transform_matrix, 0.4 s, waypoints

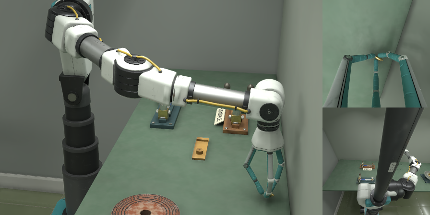R 656 -503 24, 5 0 -100, 90 -43 5, 10, tips 0 -11 198, 11 5 199, -11 5 199. Base. Camera 449 -1691 795, -7 91 -40, 100 7 -1
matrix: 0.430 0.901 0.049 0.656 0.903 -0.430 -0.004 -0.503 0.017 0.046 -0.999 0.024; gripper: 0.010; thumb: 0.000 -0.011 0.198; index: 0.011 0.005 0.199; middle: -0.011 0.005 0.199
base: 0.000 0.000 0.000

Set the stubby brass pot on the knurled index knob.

matrix: 0.579 0.814 -0.050 0.565 0.790 -0.545 0.280 -0.370 0.201 -0.202 -0.959 0.063; gripper: 0.000; thumb: 0.000 -0.007 0.197; index: 0.004 0.002 0.196; middle: -0.002 0.002 0.196
